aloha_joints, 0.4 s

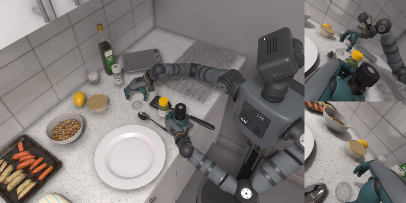R joints -11 65 35 114 43 -88 41, 389 -489 66, 8 -6 -99, 76 -64 10, 73, tips 15 2 124, 24 91 126, 6 91 126, -10 40 66, -21 39 59. L joints 57 0 -74 82 112 -42 17, 274 -265 71, -80 -51 -33, -53 85 -3, 43, tips 15 -14 125, 21 -73 125, 4 -73 125, -12 -72 121, -28 -68 110. Torso joints 840. Camera 705 294 947, -31 -60 -74, -85 52 -6
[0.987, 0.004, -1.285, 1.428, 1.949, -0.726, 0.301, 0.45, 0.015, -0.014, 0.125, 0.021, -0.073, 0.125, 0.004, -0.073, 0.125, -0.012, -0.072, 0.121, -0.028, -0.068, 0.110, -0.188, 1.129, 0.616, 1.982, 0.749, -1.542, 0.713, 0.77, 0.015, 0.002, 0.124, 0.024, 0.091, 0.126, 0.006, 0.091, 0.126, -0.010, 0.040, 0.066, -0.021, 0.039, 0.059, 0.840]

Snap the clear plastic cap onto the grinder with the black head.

[0.986, 0.004, -1.284, 1.426, 1.950, -0.727, 0.299, 0.29, 0.017, -0.051, 0.114, 0.020, -0.055, 0.121, 0.004, -0.059, 0.120, -0.012, -0.068, 0.121, -0.028, -0.068, 0.110, -0.192, 1.158, 0.543, 1.903, 0.798, -1.501, 0.725, 0.77, 0.015, 0.002, 0.124, 0.024, 0.091, 0.126, 0.006, 0.091, 0.126, -0.010, 0.040, 0.066, -0.021, 0.039, 0.059, 0.840]
